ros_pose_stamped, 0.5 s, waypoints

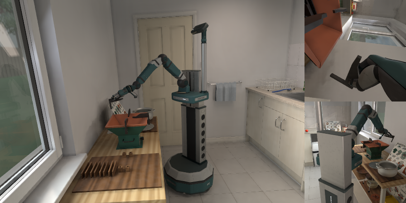R 792 -113 331, 60 -58 -54, 78 57 26, 4, tips 16 36 124, 22 55 125, 4 56 125. Base. Camera 1502 1347 668, -59 -77 -23, -78 62 -6
pose: {position: {x: 0.7924, y: -0.1126, z: 0.3306}, orientation: {x: 0.450, y: 0.755, z: -0.108, w: 0.465}}
gripper: {position: 0.0039}
thumb: {thumb_x: 0.0157, thumb_y: 0.0364, thumb_z: 0.1243}
index: {index_x: 0.0216, index_y: 0.0548, index_z: 0.1253}
middle: {middle_x: 0.0038, middle_y: 0.0559, middle_z: 0.1246}
base: {forward: 0.0000, left: 0.0000, turn_left: 0.000}

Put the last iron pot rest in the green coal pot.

pose: {position: {x: 0.8958, y: 0.0006, z: 0.3064}, orientation: {x: 0.420, y: 0.784, z: -0.050, w: 0.455}}
gripper: {position: 0.0000}
thumb: {thumb_x: 0.0213, thumb_y: 0.0666, thumb_z: 0.1102}
index: {index_x: 0.0191, index_y: 0.0309, index_z: 0.1132}
middle: {middle_x: 0.0045, middle_y: 0.0464, middle_z: 0.1199}
